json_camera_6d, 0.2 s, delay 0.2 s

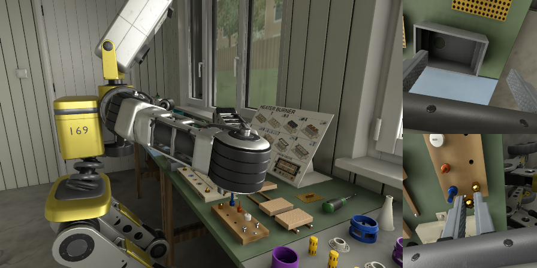R 67 161 688, 1 97 23, -89 11 -44, 13. L -169 59 1197, 1 97 23, -91 10 -40, 110. Base. Camera 398, -1 -97 -23
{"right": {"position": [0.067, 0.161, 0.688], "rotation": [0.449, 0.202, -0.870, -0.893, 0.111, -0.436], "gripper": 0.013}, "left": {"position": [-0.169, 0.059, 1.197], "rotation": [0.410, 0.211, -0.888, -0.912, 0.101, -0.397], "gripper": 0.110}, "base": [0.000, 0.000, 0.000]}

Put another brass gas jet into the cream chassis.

{"right": {"position": [0.054, 0.140, 0.751], "rotation": [0.947, 0.063, -0.316, -0.322, 0.224, -0.920], "gripper": 0.008}, "left": {"position": [-0.169, 0.059, 1.197], "rotation": [0.410, 0.210, -0.888, -0.912, 0.100, -0.397], "gripper": 0.110}, "base": [0.000, 0.000, 0.000]}
